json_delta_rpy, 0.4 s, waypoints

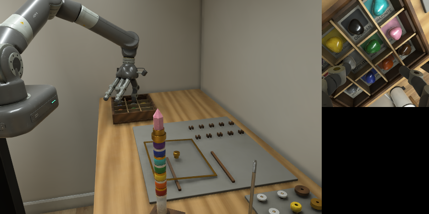R 352 495 73, -9 -19 -98, -45 -87 21, 99, tips 0 -62 176, 30 123 159, 0 60 178, -30 125 156. Base. Camera 555 -752 486, -3 94 -35, 100 2 -3

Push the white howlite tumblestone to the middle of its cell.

{"arm": {"position": {"x": -4.0, "y": -6.7, "z": -4.8}, "rotation": {"roll": 0.0, "pitch": 0.1, "yaw": 0.1}, "thumb": {"thumb_x": 0.0, "thumb_y": -0.5, "thumb_z": 0.0}, "index": {"index_x": 0.0, "index_y": 2.0, "index_z": -1.7}, "middle": {"middle_x": 0.0, "middle_y": 0.3, "middle_z": 0.0}, "ring": {"ring_x": 0.0, "ring_y": 0.5, "ring_z": 0.0}}}
